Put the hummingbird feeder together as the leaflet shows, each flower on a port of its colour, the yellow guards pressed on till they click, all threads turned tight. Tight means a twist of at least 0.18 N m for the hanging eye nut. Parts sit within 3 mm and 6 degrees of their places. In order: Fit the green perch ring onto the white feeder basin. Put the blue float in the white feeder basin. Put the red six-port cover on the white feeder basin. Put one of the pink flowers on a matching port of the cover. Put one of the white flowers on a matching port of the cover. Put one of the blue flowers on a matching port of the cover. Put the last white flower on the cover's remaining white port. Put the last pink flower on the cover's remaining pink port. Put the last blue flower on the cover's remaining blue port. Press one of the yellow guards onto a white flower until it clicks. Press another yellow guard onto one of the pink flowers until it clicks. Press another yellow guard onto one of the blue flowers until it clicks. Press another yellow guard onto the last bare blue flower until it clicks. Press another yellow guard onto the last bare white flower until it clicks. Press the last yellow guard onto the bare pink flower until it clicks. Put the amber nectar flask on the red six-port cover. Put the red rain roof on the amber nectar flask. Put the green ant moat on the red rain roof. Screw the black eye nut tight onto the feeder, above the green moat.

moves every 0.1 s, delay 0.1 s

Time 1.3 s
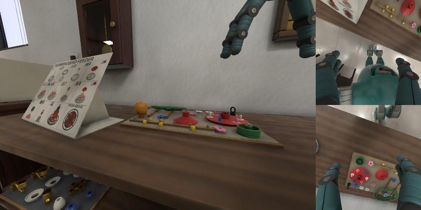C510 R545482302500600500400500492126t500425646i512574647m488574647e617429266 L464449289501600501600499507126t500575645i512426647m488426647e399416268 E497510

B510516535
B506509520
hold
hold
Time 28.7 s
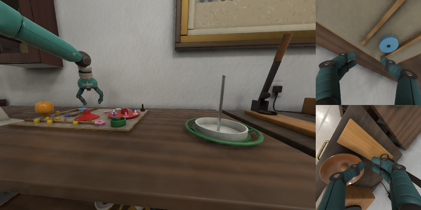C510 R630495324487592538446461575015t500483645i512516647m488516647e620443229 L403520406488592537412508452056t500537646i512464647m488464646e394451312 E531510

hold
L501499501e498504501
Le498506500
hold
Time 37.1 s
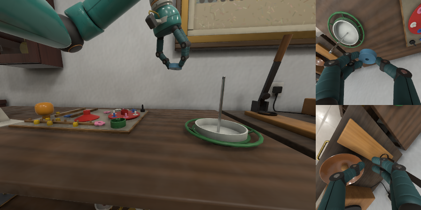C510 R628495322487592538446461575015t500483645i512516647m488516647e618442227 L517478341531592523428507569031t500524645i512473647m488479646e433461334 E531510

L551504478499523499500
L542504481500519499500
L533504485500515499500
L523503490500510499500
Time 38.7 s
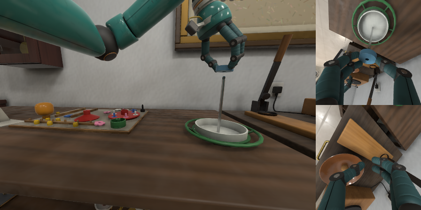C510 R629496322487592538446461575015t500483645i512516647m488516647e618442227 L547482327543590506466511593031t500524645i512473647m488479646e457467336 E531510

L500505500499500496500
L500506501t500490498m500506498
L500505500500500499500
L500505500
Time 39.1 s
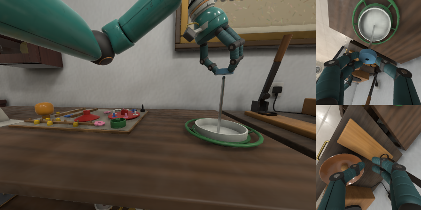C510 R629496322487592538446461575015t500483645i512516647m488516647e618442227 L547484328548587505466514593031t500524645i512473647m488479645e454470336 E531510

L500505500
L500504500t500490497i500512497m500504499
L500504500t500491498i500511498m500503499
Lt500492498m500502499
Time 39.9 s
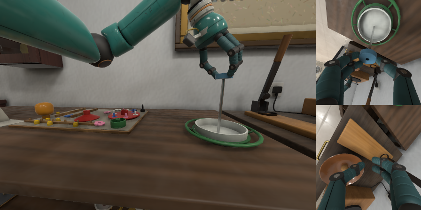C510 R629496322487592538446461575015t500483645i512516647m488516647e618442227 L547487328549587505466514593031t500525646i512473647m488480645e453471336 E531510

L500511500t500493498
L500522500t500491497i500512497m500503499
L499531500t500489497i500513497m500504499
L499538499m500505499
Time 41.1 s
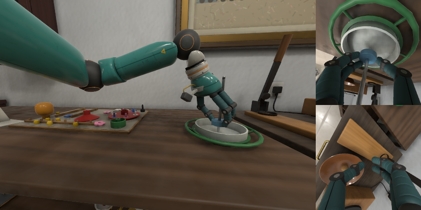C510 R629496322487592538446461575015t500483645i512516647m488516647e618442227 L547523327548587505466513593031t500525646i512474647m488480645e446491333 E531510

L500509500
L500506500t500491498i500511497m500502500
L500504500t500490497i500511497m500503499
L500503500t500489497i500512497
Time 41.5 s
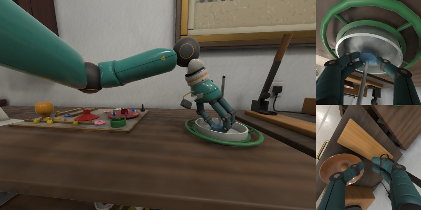C510 R629495322487592538446461575015t500483645i512516647m488516647e618442227 L547527327549587505466513593031t500526646i512474647m488480645e445492333 E531510

L500502500
Lt500490497
hold
hold
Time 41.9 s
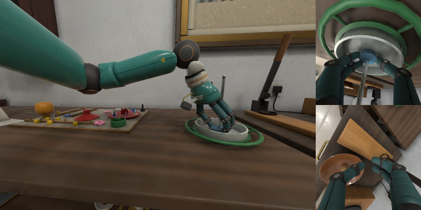C510 R629495322487592538446461575015t500483645i512516647m488516647e618442227 L547528327549587505466513593031t500525646i512474647m488480645e445492333 E531510

Lt500495499i500506499m500501500
Lt500501500i500501500m500499500
Lt500502500i500499500m500498500
Lt500503500i500497500m500497500
Lt500504500i500496500m500496500
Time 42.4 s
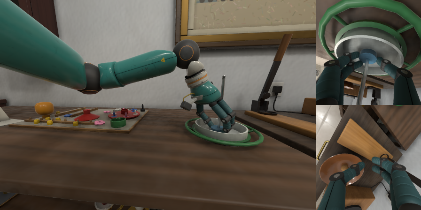C510 R629495322487592538446461575015t500483645i512516647m488516647e618442227 L547528327548587505466513593034t500527646i512472647m488479645e445492333 E531510

Lt500509500i500492500m500491501
Lt500511500i500494500m500489501
Lt500511500
Lt500509500m500494501
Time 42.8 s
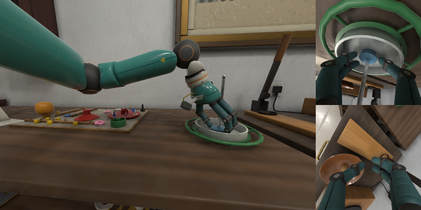C510 R629495322487592538446461575015t500483645i512516647m488516647e618442227 L547528327549587505466513593049t500534645i512466647m488470646e445492333 E531510

Lt500507500
hold
Lm500499500
hold
Lt500502501
hold
L499498500t500501501
L498494500
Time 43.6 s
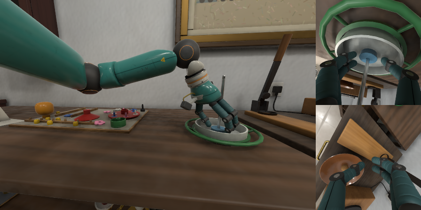C510 R629495322487592538446461575015t500483645i512516647m488516647e618442227 L547528327549587505466513593056t500538645i512465647m488465647e445492333 E531510

L497489500t500499500
L497486500t500497500
L497488500
hold
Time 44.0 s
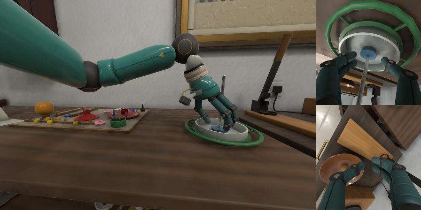C510 R629495322487592538446461575015t500483645i512516647m488516647e618442227 L546523327549587505466513593056t500539646i512465647m488465647e445490334 E531510

hold
hold
L494494498t500498500i500501500m500501500
L485488497500501501500t500491498i500507499m500507499
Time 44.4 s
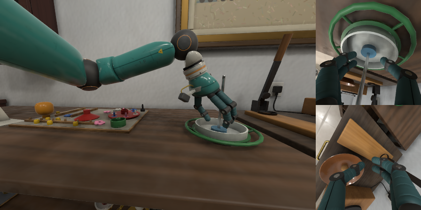C510 R629495322487592538446461575015t500483645i512516647m488516647e618442227 L545522327548587505466513593055t500537646i512465647m488465647e444490334 E531510

L475485502501501502500t500496500i500504500m500503500
L466486508502500502500t500491498i500507499m500507499
L457489516502500502500t500501500i500500501m500500501
L452493523502500503500i500499500
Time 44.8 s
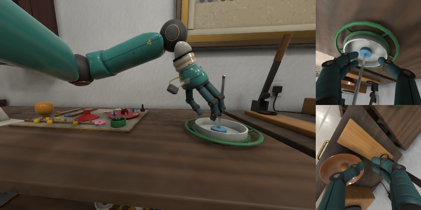C510 R629495322487592538446461575015t500483645i512516647m488516647e618442227 L535516328547588506466511593044t500531645i512470647m488470646e436485334 E531510

L450495526502500503500t500503501
L450496526502500502500m500499500e452476484
L450497526502500502500
L450498526502500502500
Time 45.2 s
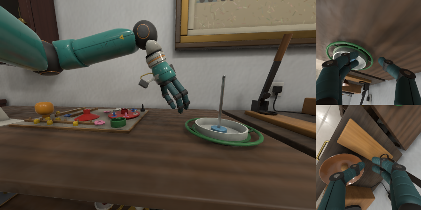C510 R629495322487592538446461575015t500483645i512516647m488516647e618442227 L514514339544589509466507594045t500532645i512469647m488469647e414477329 E531510

L450498527502500502500
L450499527502500502500
L450500527501499502500
L450502526501499502500
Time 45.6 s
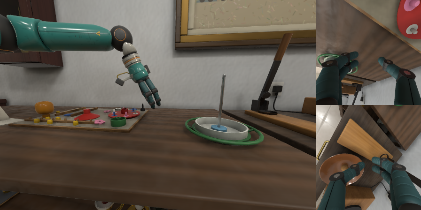C510 R630495324487592538446461575015t500483645i512516647m488516647e620442229 L493513353542590512465503594046t500532645i512469647m488469647e398464319 E531510

L452504526
L456505524501500501500
L462505520
L470504515501500501500
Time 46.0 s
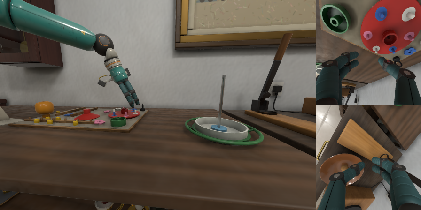C509 R630495324487592538446461575015t500483645i512516647m488516647e620442229 L472515364540591514465501594046t500532645i512469647m488469647e392448309 E531510

L479504511
L487503507
L493502503
L496501502
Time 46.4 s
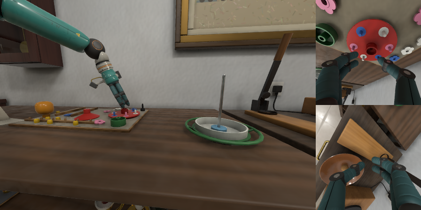C509 R630495324487592538446461575015t500483645i512516647m488516647e620442229 L462516369539591515465500594046t500532645i512469647m488469647e392443306 E531510

hold
hold
hold
L501509502
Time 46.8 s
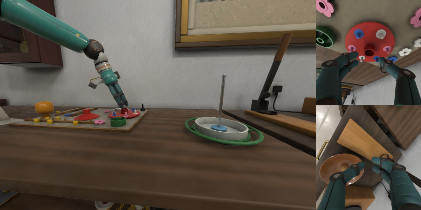C510 R630495324487592538446461575015t500483645i512516647m488516647e620442229 L461516369539591515465500594046t500532645i512469647m488469647e392443306 E531510

L501516504
L500517503
L500512501
L500508500
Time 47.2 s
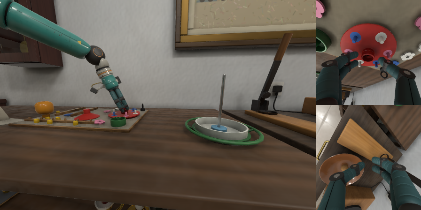C510 R630495324487592538446461575015t500483645i512516647m488516647e620442229 L462522370539591514465500594046t500532645i512469647m488469647e392447308 E531510

L500504500
L500502500
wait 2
Lt500492500i500508500m500509500
Lt500488500i500512500m500512500
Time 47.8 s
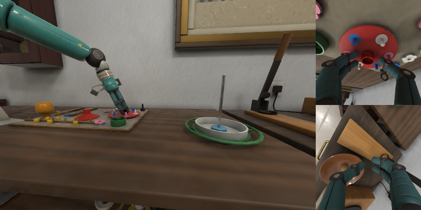C509 R630495324487592538446461575015t500483645i512516647m488516647e620442229 L462524371539591515465500593045t500532645i512469646m488469647e392448308 E531510

Lt500488500m500513500
Lt500495500i500511500m500506500
Lt500501499i500501500m500501499
Lt500489496i500506498m500508497
Lt500478491i500513495m500516494
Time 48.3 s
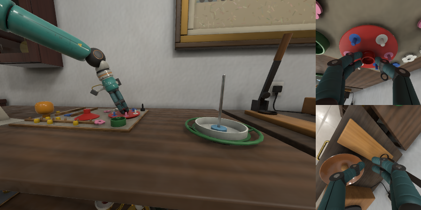C509 R630495324487592538446461575015t500483645i512516647m488516647e620442229 L462524371539591514465500594028t500524646i512479647m488479647e392448308 E531510

Lt500471487i500519493m500521492
Lt500473488
Li500520493
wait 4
L500497500
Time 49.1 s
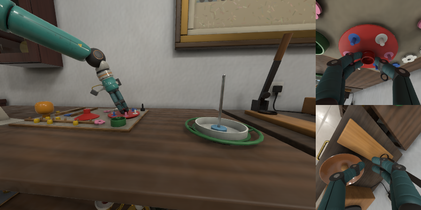C509 R630495324487592538446461575015t500483645i512516647m488516647e620442229 L462524371539591514465501593024t500521645i512479646m488480646e392448308 E531510

L500490500
L506483498
L515478494
L525475488
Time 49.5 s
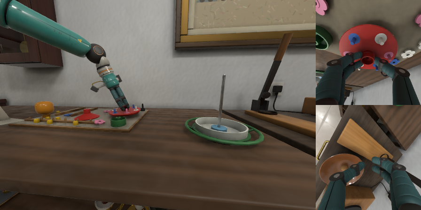C510 R630495324487592538446461575015t500483645i512516647m488516647e620442229 L463519370539591515465500594023t500520645i512479646m488480646e392447308 E531510

L535471484
L542470480500501500500e505523516
L545469479e512529523
L546468479500501500500
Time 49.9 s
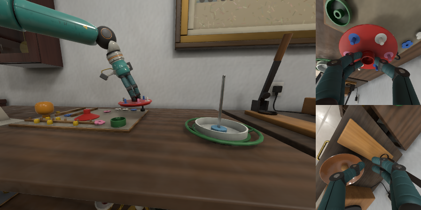C510 R630495324487592538446461575015t500483645i512516647m488516647e620442229 L479506362539591514465500594023t500520645i512479646m488480646e393452311 E531510

L545469479500501500500
L546469479500501500500
L546470478500501500500
L547470478
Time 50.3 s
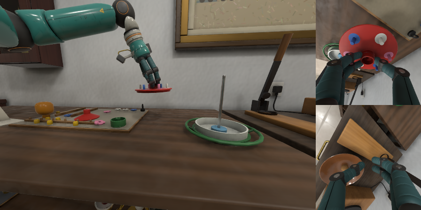C510 R630495324487592538446461575015t500483645i512516647m488516647e620443229 L499493353539591514466500594023t500520645i512479646m488480646e405464324 E531510

L548471478500501500500
L549474477500502499500
L549477476
L550482476
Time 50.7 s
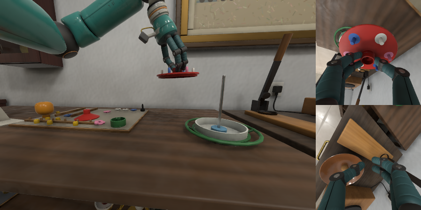C510 R630496324487592538446461575015t500483645i512516647m488516647e620442229 L520481343540591513468500595023t500520645i512479646m488480646e428466335 E531510

L551489476500501500500
L546496478
L537500481500501499500
L527502486500501499500
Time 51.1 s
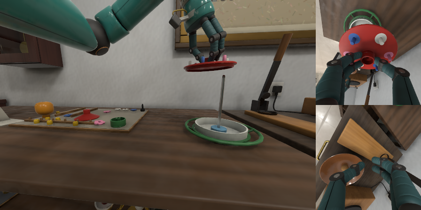C510 R630496324487592538446461575015t500483645i512516647m488516647e620443229 L540477333539591513469500595023t500520645i512479646m488480646e452463338 E531510

L518503491
L511502495
L506501497
L503500499
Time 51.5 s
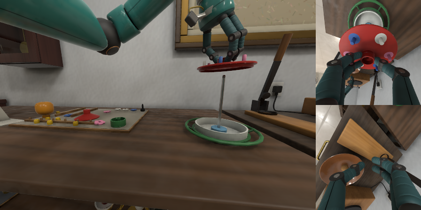C510 R630496324487592538446461575015t500483645i512516647m488516647e620443229 L548478329540591512470500595023t500520645i512479646m488480646e461463337 E531510

hold
L500500500
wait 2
L500502500499500501500
L501505501498500503500
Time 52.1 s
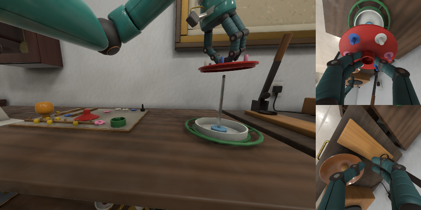C510 R630496324487592538446461575015t500483645i512516647m488516647e620443229 L548479329540591512470500595023t500520645i512479646m488480646e461463337 E531510

L501506501498500503500
L501505500498500502500
L500505500
L500505500
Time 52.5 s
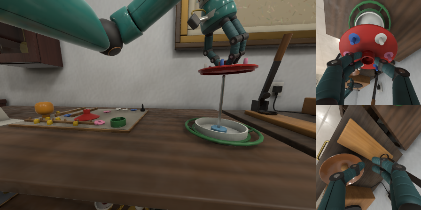C510 R630496324487592538446461575015t500483645i512516647m488516647e620443229 L548481329537593510470502595023t500520645i512479646m488480646e463463337 E531510

L500505500
L500504500
L500504500
L500504500
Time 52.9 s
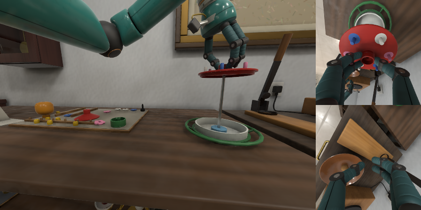C510 R630496324487592538446461575015t500483645i512516647m488516647e620443229 L549483329536593509470502595023t500520645i512479646m488480646e462465337 E531510

Lt500476489i500521492
hold
hold
L500509500
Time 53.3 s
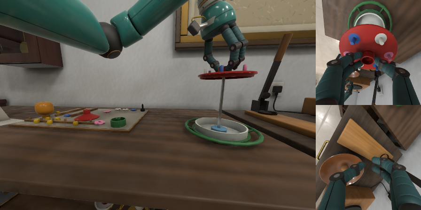C510 R630496324487592538446461575015t500483645i512516647m488516647e620443229 L549484329536593510470502595023t500520645i512479646m488480646e462465337 E531510

L500520500
L500530499
L499542500t500475488i500519493
L501551501
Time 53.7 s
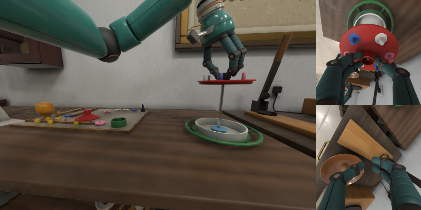C510 R628492324487591538446461575015t500483645i512516647m488516647e618439229 L546489329537593510470502595023t500520645i512479646m488481646e459464338 E531510

L500538500
L499535499
L499533499
L500527499
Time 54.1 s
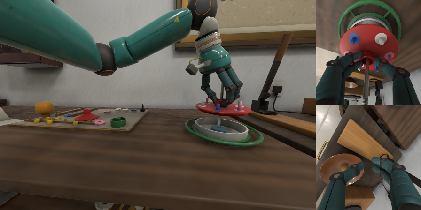C509 R630495324487592538446461575015t500483645i512516647m488516647e620443229 L549510329536593510470502595023t500520645i512479646m488481646e458479337 E531510

L500521499
L500514500e498505499
L500510500e498502500
L500507500
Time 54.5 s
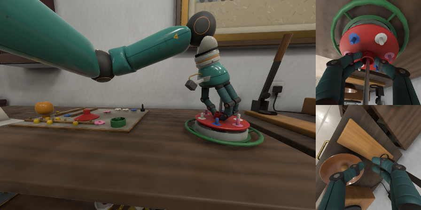C510 R630495324487592538446461575015t500483645i512516647m488516647e620443229 L549518329536593510470502595023t500520645i512479646m488481646e456484337 E531510

L499506500
L500503500
L500503500
hold
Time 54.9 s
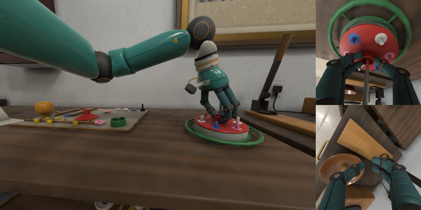C510 R630495324487592538446461575015t500483645i512516647m488516647e620442229 L549520329536593510470502595023t500520645i512479646m488481646e455484337 E531510

hold
hold
Lt500487495i500510497m500510497
Lt500501500i500501500m500501500
Lt500501500i500499500m500499500
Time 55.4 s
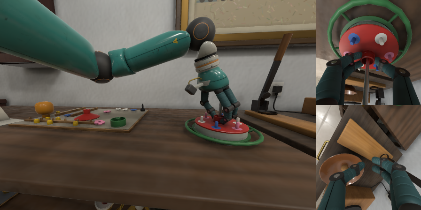C510 R630495324487592538446461575015t500483645i512516647m488516647e620442229 L549521329536593510470502595024t500521645i512479646m488481646e455485336 E531510

Lt500502500i500497500m500497500
Lt500502500i500496500m500496500
Lt500507500i500492500m500491500
Lt500507500i500494500
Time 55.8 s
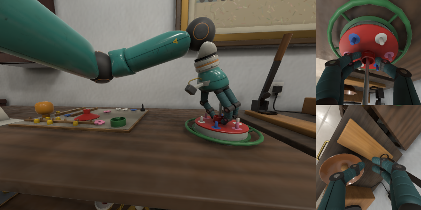C510 R630495324487592538446461575015t500483645i512516647m488516647e620442229 L549521329536593510470502595031t500524645i512475646m488477646e455485336 E531510

hold
hold
Li500500501
Li500500501
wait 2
L498493500500501501500
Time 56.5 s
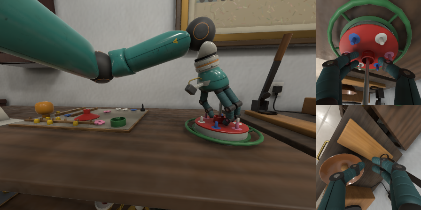C510 R630495324487592538446461575015t500483645i512516647m488516647e620442229 L549521329536593510470502595043t500531645i512470647m488470647e455485337 E531510

L494486501500502501500
L487483505499505502500
L480485509499509504500
L477489512499511505500
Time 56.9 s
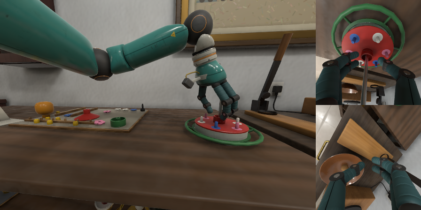C509 R630495324487592538446461575015t500483645i512516647m488516647e620442229 L546516329535593508473502596043t500531645i512470647m488470647e454482337 E531510

L479495511499511505500
L487498506
L496499502500502501500
hold
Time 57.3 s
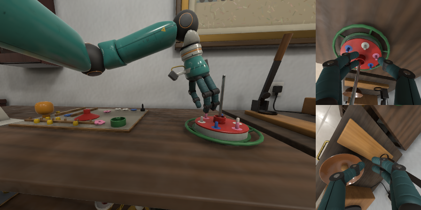C510 R630495324487592538446461575015t500483645i512516647m488516647e620442229 L537513333530595502487502599043t500531645i512470647m488470647e448479338 E531510

hold
Li500499500
Lt500507503i500493502m500494502
Lt500518504i500479503m500480503
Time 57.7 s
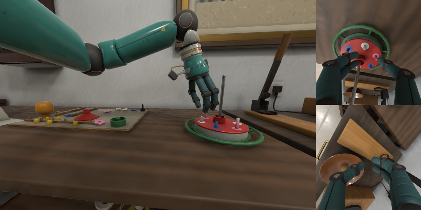C510 R630495324487592538446461575015t500483645i512516647m488516647e620442229 L537513333530595502487502599044t500531645i512470647m488470647e448479338 E531510

Lt500535502i500466501m500467502
Lt500534499i500465498m500467499
Lt500527496m500476497
Lt500513497i500487497m500485497
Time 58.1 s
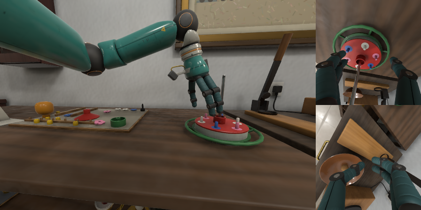C510 R630495324487592538446461575015t500483645i512516647m488516647e620442229 L537513333530595502487502599113t500566648i512435649m488437649e448479338 E531510

Lt500506498
hold
L498501501500501500500t500497500i500504500m500504500
L491501504500504500500t500488500i500512500m500512500
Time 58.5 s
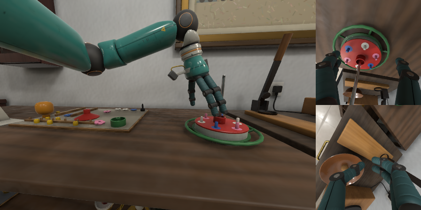C510 R630495324487592538446461575015t500483645i512516647m488516647e620442229 L537513333530595502487502599126t500575646i512427647m488426647e448479338 E531510

L483502509500509501500i500512500
L472503515500515501500t500490499i500511499m500510499
L463504519500519502500t500493499i500511499m500511499
L455504523500523503500t500494500i500511500m500511500
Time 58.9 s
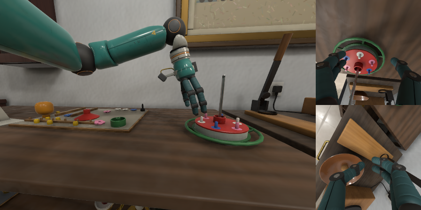C509 R630495324487592538446461575015t500483645i512516647m488516647e620442229 L528514338529596498504501600103t500561646i512442647m488440647e441478337 E531510

L451505526501526504500t500495500i500513500m500512500
L449505527501528504500t500494500i500513495m500513497
L448506527502528505500t500492500i500512492m500512494
L448506526503528505500t500491500i500513485m500513487
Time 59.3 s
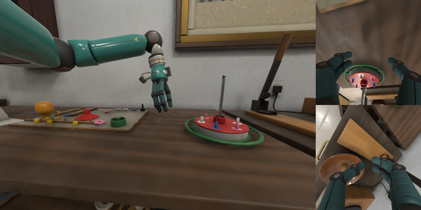C510 R630495324487592538446461575015t500483645i512516647m488516647e620442229 L506516349521597489541501591080t500554646i512458644m488456645e426476334 E531510

L448505526503528505500t500491498i500511488m500512486
L448505527504528504500t500491494i500510492m500511490
L448505527505528504500t500491491i500503498m500503496
L448505526505528504500t500490487i500504499m500503499
